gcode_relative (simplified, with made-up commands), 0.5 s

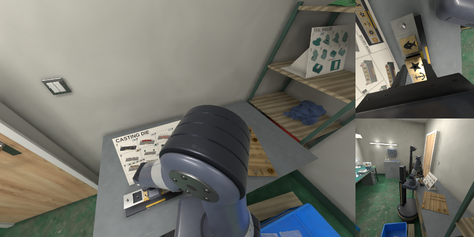R 175 297 109, 9 -2 -100, -87 -49 -7, 42. Base. Head 9 45. Camera 20 167 765, 70 11 -71, 16 -99 0

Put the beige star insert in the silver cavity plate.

G91 G1 X2.1 Y-1.6 Z-7.0 A-1.7 B-1.1 C-0.4 S31.8
